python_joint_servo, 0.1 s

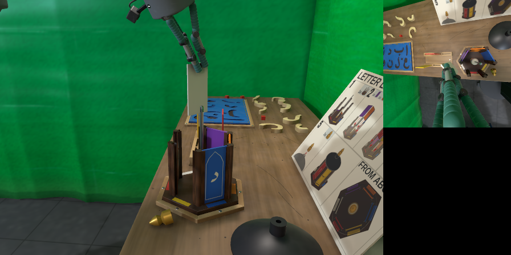R joints 10 37 19 129 -10 4 10, 500 -337 288, 32 -35 -88, -76 -65 -1, 9. Torso joints 891. Base. Camera -200 -404 383, 93 11 -34, 12 -99 0
arm.servo_j([0.177, 0.642, 0.337, 2.251, -0.174, 0.068, 0.177])
arm.gripper.move(0.009)
torso.move(0.891)
base.move(0.000, 0.000, 0.000)

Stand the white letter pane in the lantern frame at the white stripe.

arm.servo_j([-0.135, 1.061, 0.369, 2.201, -0.419, 0.109, 0.420])
arm.gripper.move(0.000)
